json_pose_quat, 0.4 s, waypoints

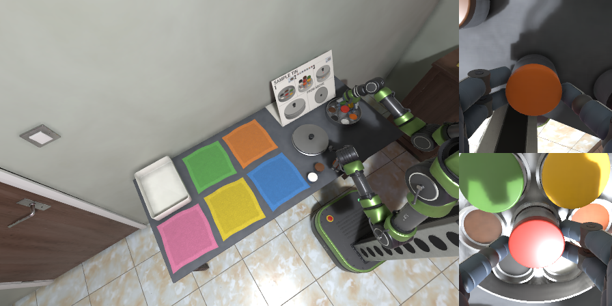R 609 -151 832, 0 0 -100, -82 -58 0, 42, tips 0 -30 145, 12 30 147, -12 29 147. L 352 115 819, 0 0 -100, 39 -92 0, 43, tips 0 30 145, 12 -30 146, -12 -30 147. Base. Camera 144 772 1980, 44 -14 -89, -48 -87 -10
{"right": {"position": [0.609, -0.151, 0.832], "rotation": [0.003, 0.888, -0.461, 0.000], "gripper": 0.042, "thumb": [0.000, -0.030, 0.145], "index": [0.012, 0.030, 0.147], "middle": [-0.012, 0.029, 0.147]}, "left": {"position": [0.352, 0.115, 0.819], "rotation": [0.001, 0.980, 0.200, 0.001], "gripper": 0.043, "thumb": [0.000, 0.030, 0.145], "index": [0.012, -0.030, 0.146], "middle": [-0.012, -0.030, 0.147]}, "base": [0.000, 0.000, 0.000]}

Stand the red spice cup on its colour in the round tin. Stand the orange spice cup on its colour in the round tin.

{"right": {"position": [0.609, -0.151, 0.826], "gripper": 0.028, "thumb": [0.000, -0.019, 0.143], "index": [0.012, 0.020, 0.145], "middle": [-0.012, 0.020, 0.145]}, "left": {"position": [0.352, 0.116, 0.819], "gripper": 0.028, "thumb": [0.000, 0.020, 0.142], "index": [0.012, -0.022, 0.145], "middle": [-0.012, -0.021, 0.145]}}
